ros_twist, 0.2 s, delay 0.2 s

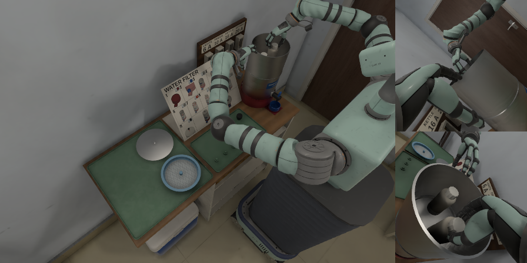R 525 -260 1122, 0 0 -100, 54 84 0, 33, tips 13 16 104, 18 62 105, 3 62 105. L 533 -85 1128, 3 -58 -81, -4 81 -58, 81, tips 13 10 103, 18 -84 106, 4 -90 105. Base. Camera 31 680 1870, 41 -37 -83, -67 -75 0

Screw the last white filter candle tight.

right_twist: {linear: {x: 0.001, y: 0.002, z: 0.001}, angular: {x: 0.01, y: 0.00, z: 0.55}}
right_gripper: {position: 0.013}
right_thumb: {thumb_x: 0.000, thumb_y: 0.000, thumb_z: 0.000}
right_index: {index_x: 0.000, index_y: 0.005, index_z: 0.000}
right_middle: {middle_x: -0.001, middle_y: 0.014, middle_z: 0.000}
left_twist: {linear: {x: 0.003, y: 0.000, z: -0.001}, angular: {x: 0.00, y: 0.00, z: 0.00}}
left_gripper: {position: 0.069}
left_thumb: {thumb_x: 0.000, thumb_y: 0.000, thumb_z: 0.000}
left_index: {index_x: 0.002, index_y: 0.005, index_z: 0.003}
left_middle: {middle_x: 0.000, middle_y: 0.000, middle_z: 0.000}
cmd_vel: {linear: {x: 0.000, y: 0.000}, angular: {z: 0.00}}
